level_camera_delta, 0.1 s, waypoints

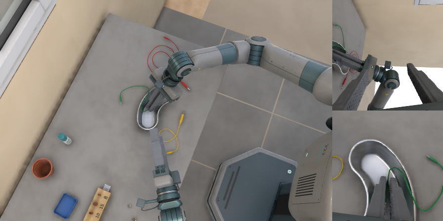R -56 1250 402, -43 84 -33, -61 0 79, 9. L -25 1025 230, -19 10 98, -16 -98 7, 80. Camera 2119, 0 96 30, 100 0 0

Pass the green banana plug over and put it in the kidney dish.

R500499500499500499491 L500500501500501500500
